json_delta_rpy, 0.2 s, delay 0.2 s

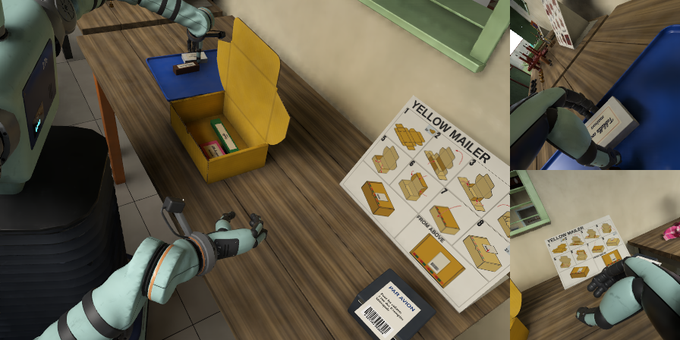R 477 -235 223, 23 88 -42, 97 -26 0, 26, tips 13 20 104, 18 58 105, 4 59 105. L 403 669 26, 0 0 -100, 27 -96 0, 58, tips 13 -4 105, 18 -75 105, 3 -75 105. Base. Camera 385 -657 776, 16 69 -70, 99 -11 12

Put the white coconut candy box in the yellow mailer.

{"left": {"position": {"x": 0.4, "y": -0.1, "z": -1.2}}}
